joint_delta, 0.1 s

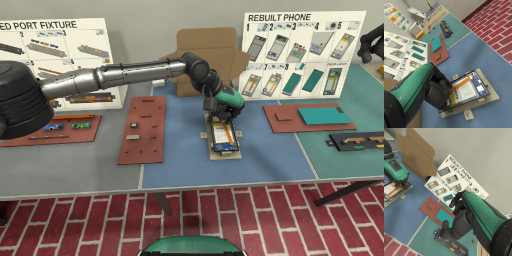R joints 134 95 -103 122 -92 76 -161, 434 -358 291, -1 0 -100, 98 17 -1, 24, tips 17 20 106, 16 73 108, 6 44 74, -10 40 66, -21 39 59. L joints 87 18 -93 83 93 -47 -21, 487 -110 71, -1 -1 -100, -15 99 0, 0, tips 21 -44 80, 17 -48 125, 6 -44 74, -10 -40 66, -22 -39 60. Torso joints 232. Base. Head 0 45. Camera 139 0 495, 60 0 -80, 0 -100 0

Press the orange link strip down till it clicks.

R500500500500500500500499t500500500i500501500m500500500r500500500l500500500 L505502497514491500516500t500500500i500499500m500500500r500501501l500500501 B500500500 E500499
